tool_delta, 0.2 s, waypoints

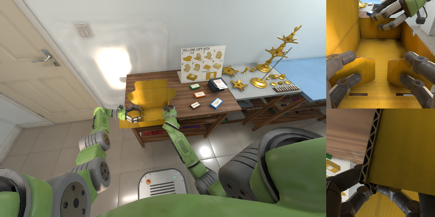R 43 665 467, 0 54 84, -97 21 -13, 5, tips 19 -10 144, 18 11 143, -18 2 145, -18 -9 147. L -173 678 428, 97 22 12, 12 1 -99, 67, tips 19 41 147, 18 -43 146, -18 -36 146, -18 37 146. Base. Head -8 55. Camera 1515, 0 82 58, 100 0 0

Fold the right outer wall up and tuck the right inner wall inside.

R503502503500501500495t500517491i500483491m500471480r500534479 L491503504499499497485t499499500i500504500m500498500r500501500 B500500500
